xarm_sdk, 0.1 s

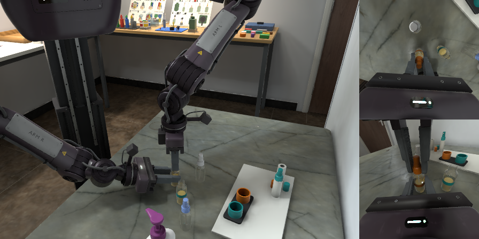R 322 181 35, 22 94 -26, 97 -23 0, 27. L 322 184 78, 0 0 -100, 89 -45 0, 20. Base. Camera 898 -110 573, -77 42 -47, 48 88 -1
right.set_servo_cartesian([321.7, 181.5, 35.1, 180.0, -74.8, 76.9])
right.set_gripper_position(206)
left.set_servo_cartesian([322.2, 183.6, 77.8, -180.0, 0.3, 63.1])
left.set_gripper_position(152)
base.move(0.0, 0.0, 0.0)

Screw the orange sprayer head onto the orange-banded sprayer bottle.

right.set_servo_cartesian([321.5, 180.7, 34.5, 180.1, -75.0, 76.8])
right.set_gripper_position(130)
left.set_servo_cartesian([323.6, 183.1, 77.0, -180.0, 0.4, 37.9])
left.set_gripper_position(76)
